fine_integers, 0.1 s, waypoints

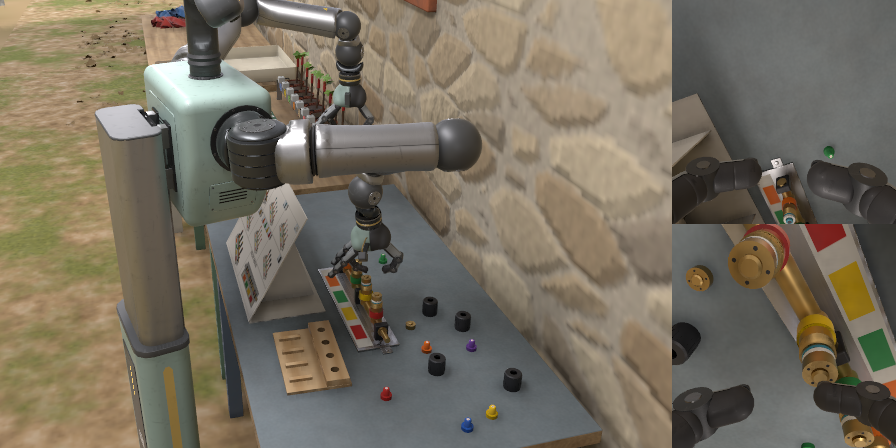R 404 -85 124, 18 9 -98, -79 60 -9, 32, tips 0 -26 129, 23 102 129, 0 24 130, -23 102 129. L 557 340 310, 1 -1 -100, 81 -58 1, 24, tips 0 22 129, 23 -102 129, 0 -20 130, -23 -102 129. Base. Camera -346 -1374 1006, 40 80 -45, 89 -45 0
40384,-8499,12393,-13169,26207,14,3228,0,-2596,12918,2303,10220,12948,0,2402,13031,-2303,10205,12933,55733,34017,30962,27857,14324,49,2444,0,2211,12911,2303,-10222,12902,0,-2003,13008,-2303,-10224,12901,0,0,0

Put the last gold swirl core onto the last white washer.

41612,-9824,12265,-16459,24551,-417,3224,0,-2545,12849,2303,10231,12937,0,2351,12995,-2303,10167,12968,55714,33990,30952,27906,14336,36,2361,0,2197,12834,2303,-10193,12932,0,-1987,13001,-2303,-10194,12931,-55,19,1
